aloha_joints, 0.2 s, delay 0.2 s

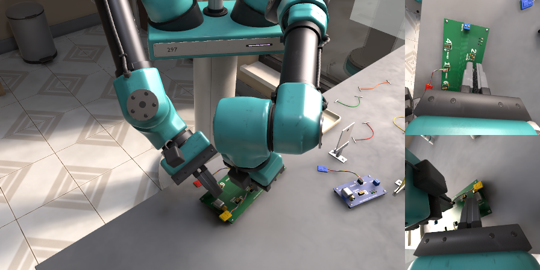R joints 1 56 81 77 22 88, 771 -106 29, 58 58 -57, 41 -81 -41, 0. L joints -14 84 23 151 -98 -28, 757 -23 32, -25 26 -93, 74 67 -1, 5. Camera 1187 -171 545, -74 8 -67, 10 99 0
[-0.251, 1.473, 0.398, 2.627, -1.706, -0.492, 0.05, 0.023, 0.984, 1.413, 1.352, 0.379, 1.533, 0.00]

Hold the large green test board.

[-0.250, 1.473, 0.398, 2.627, -1.706, -0.492, 0.22, 0.023, 0.997, 1.410, 1.343, 0.372, 1.539, 0.00]
